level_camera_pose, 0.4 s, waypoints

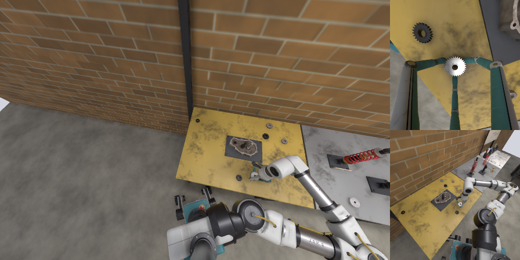R 394 914 111, 0 100 0, 91 0 41, 53, tips 0 -33 199, 28 17 200, -29 17 200. Base. Camera 927, 0 89 45, 100 1 0
R599729278500600500591500541053t500500500i500500500m500500500 B500500500

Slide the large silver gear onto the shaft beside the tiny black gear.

R599729278500600500591500541035t500512497i484490495m516491496 B500499500
